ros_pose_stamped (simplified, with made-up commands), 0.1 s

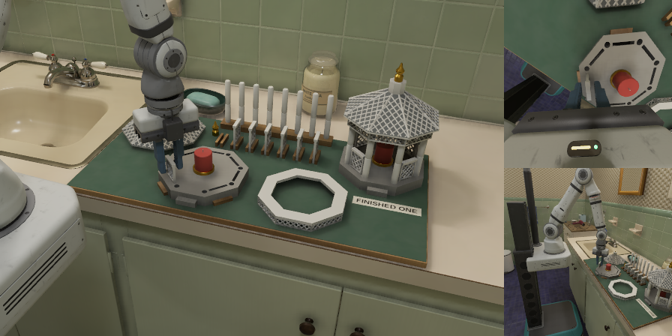R 371 -150 870, 0 0 -100, 74 -67 0, 24. Base. Camera -342 -560 1413, 78 27 -56, 34 -94 2
pose: {position: {x: 0.3712, y: -0.1495, z: 0.8704}, orientation: {x: 0.913, y: 0.408, z: 0.002, w: 0.001}}
gripper: {position: 0.0235}
base: {forward: 0.0000, left: 0.0000, turn_left: 0.000}

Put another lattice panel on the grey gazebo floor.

pose: {position: {x: 0.3714, y: -0.1496, z: 0.8735}, orientation: {x: 0.913, y: 0.407, z: 0.002, w: 0.001}}
base: {forward: 0.0001, left: 0.0000, turn_left: 0.000}
